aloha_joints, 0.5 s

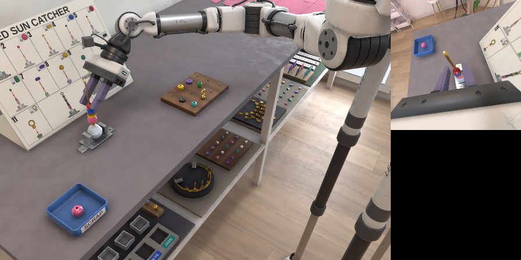R joints 65 74 -88 95 -75 55 -43, 823 -5 126, 33 67 -67, 89 -45 -1, 29. Torso joints 663. Camera 448 711 696, 10 -75 -65, -99 -16 3
[1.133, 1.293, -1.536, 1.654, -1.307, 0.962, -0.748, 0.26, 0.663]

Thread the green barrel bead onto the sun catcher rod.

[1.185, 1.291, -1.530, 1.672, -1.288, 0.989, -0.778, 0.28, 0.663]
